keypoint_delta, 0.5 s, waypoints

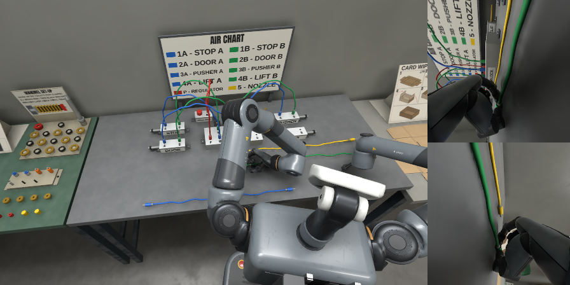R 697 848 627, 77 64 7, 5 -18 98, 0, tips 16 34 106, 25 58 108, 6 44 72, -13 40 64. L 120 848 563, -75 65 -10, 29 18 -94, 0, tips 17 -34 106, 25 -58 108, 6 -43 73, -13 -40 65. Base. Camera 854, -2 77 64, 100 3 0

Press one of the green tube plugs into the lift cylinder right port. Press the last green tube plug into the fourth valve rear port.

R504487500485516502485518494t505522489i498479486m500500495r500500496 L497487499513514506515516498t505479488i499521486m500500494r500500494 B500500500
